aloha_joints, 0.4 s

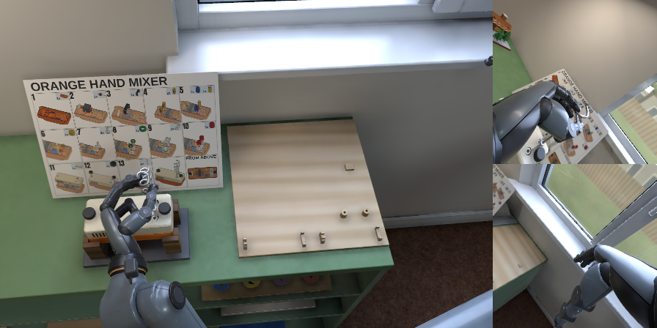R joints 25 90 26 107 -89 104 -157, 422 -331 404, 0 0 -100, 100 -1 0, 96, tips 17 -13 122, 29 106 123, 6 107 125, -18 107 121. L joints 3 13 33 131 61 -59 62, 547 361 274, 60 -80 0, -80 -60 1, 17, tips 17 -32 123, 25 -65 124, 6 -65 124, -13 -42 57. Torso joints 601. Camera 104 381 1011, 48 -24 -84, -41 -91 4
[0.046, 0.224, 0.576, 2.287, 1.062, -1.038, 1.086, 0.18, 0.017, -0.032, 0.123, 0.025, -0.065, 0.124, 0.006, -0.065, 0.124, -0.013, -0.042, 0.057, 0.438, 1.575, 0.460, 1.860, -1.552, 1.813, -2.733, 1.00, 0.017, -0.013, 0.122, 0.029, 0.106, 0.123, 0.006, 0.107, 0.125, -0.018, 0.107, 0.121, 0.601]

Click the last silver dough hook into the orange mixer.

[0.036, 0.227, 0.571, 2.287, 1.063, -1.021, 1.087, 0.02, 0.021, -0.062, 0.109, 0.024, -0.048, 0.118, 0.006, -0.048, 0.117, -0.013, -0.041, 0.058, 0.438, 1.574, 0.460, 1.859, -1.552, 1.813, -2.734, 1.00, 0.017, -0.013, 0.122, 0.029, 0.106, 0.124, 0.006, 0.107, 0.125, -0.018, 0.107, 0.121, 0.601]
